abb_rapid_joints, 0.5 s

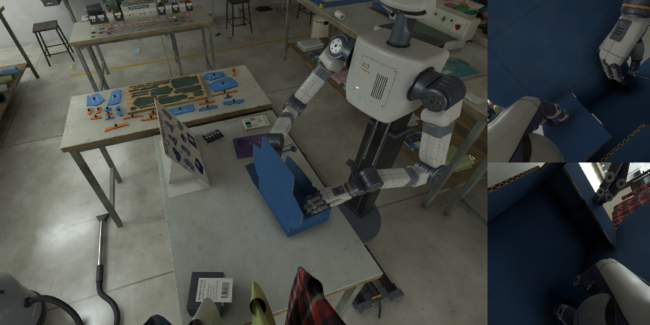R joints 25 18 -40 89 42 -59 -49, 553 -45 809, 31 -8 -95, 23 97 0, 0, tips 23 45 122, 20 56 125, 3 45 121, -12 46 119, -23 50 108. L joints -11 13 -6 120 26 -54 -8, 469 153 862, 25 -21 -94, -90 31 -31, 96, tips 15 17 120, 22 -96 127, 4 -106 125, -13 -107 122, -28 -103 103. Torso joints 761. Base. Camera 1050 594 1799, -35 -61 -71, -85 52 -4
T_ROB_R: MoveAbsJ [25.4,18.3,-39.6,88.8,42.4,-58.9,-48.8], vmax, fine, tool0;
T_ROB_R: g_MoveTo 0.0;
T_ROB_R: Set_thumb [23.4,44.8,122.2];
T_ROB_R: Set_index [19.7,55.6,124.9];
T_ROB_R: Set_middle [3.2,45.3,121.0];
T_ROB_R: Set_ring [-11.9,45.8,119.1];
T_ROB_R: Set_little [-22.6,50.3,107.9];
T_ROB_L: MoveAbsJ [-10.5,13.4,-5.8,120.2,26.2,-53.9,-8.1], vmax, fine, tool0;
T_ROB_L: g_MoveTo 96.0;
T_ROB_L: Set_thumb [15.2,17.5,119.5];
T_ROB_L: Set_index [22.0,-96.4,126.9];
T_ROB_L: Set_middle [3.6,-106.3,125.4];
T_ROB_L: Set_ring [-12.6,-107.0,121.5];
T_ROB_L: Set_little [-27.7,-103.4,102.8];
Set_torso [760.9];
Set_base [0.0,0.0,0.0];

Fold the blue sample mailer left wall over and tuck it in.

T_ROB_R: MoveAbsJ [25.6,17.8,-39.8,86.4,43.3,-58.6,-49.6], vmax, fine, tool0;
T_ROB_R: Set_thumb [22.4,80.8,99.1];
T_ROB_R: Set_index [19.3,32.1,113.8];
T_ROB_R: Set_middle [4.4,41.2,118.7];
T_ROB_R: Set_ring [-11.8,46.1,119.0];
T_ROB_R: Set_little [-26.6,52.1,108.9];
T_ROB_L: MoveAbsJ [-3.6,24.6,-9.9,116.8,40.3,-60.6,-19.7], vmax, fine, tool0;
T_ROB_L: Set_thumb [15.4,11.5,123.0];
T_ROB_L: Set_index [22.0,-95.3,126.9];
T_ROB_L: Set_middle [4.5,-104.9,125.3];
T_ROB_L: Set_ring [-12.6,-106.0,121.5];
T_ROB_L: Set_little [-28.7,-103.3,102.8];
Set_base [0.0,-0.1,0.0];
